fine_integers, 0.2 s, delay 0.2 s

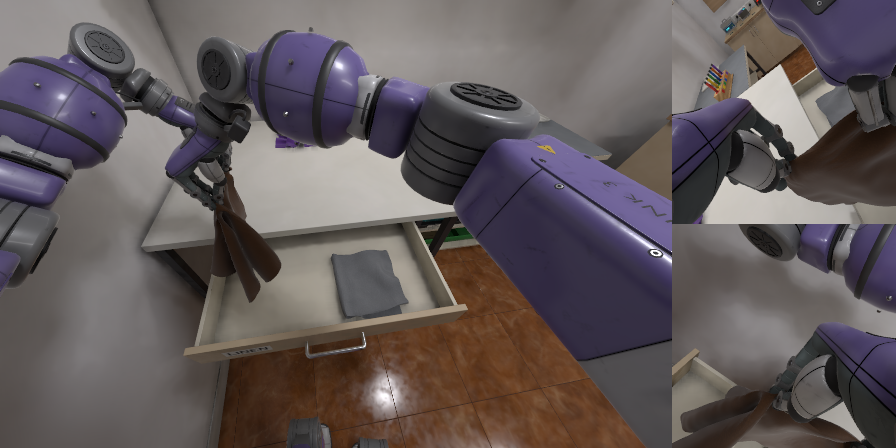R 464 233 1039, 0 -1 -100, -21 98 0, 0, tips 14 39 123, 22 48 125, 3 48 126, -12 47 122. L 587 261 1039, 4 1 -100, -21 98 0, 0, tips 15 -51 120, 25 -55 125, 5 -36 118, -10 -43 55. Base. Head 0 49. Camera 156 3 1327, 66 0 -75, 0 -100 0
46377,23318,103925,3293,-31227,80,0,1373,3907,12345,2165,4830,12503,329,4783,12565,-1230,4714,12168,58719,26070,103892,-3333,30844,103,0,1503,-5074,11999,2517,-5472,12508,475,-3577,11839,-987,-4273,5540,0,0,0,22,8500

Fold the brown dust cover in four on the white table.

46605,23079,103891,3284,-31205,31,0,2183,8158,9743,1721,2111,10891,532,3369,11677,-1201,4732,12154,58928,25825,103832,-3333,30869,142,0,2138,-8086,9936,1863,-3343,11450,368,-2794,11285,-985,-4277,5532,6939,-4800,89,24,8503
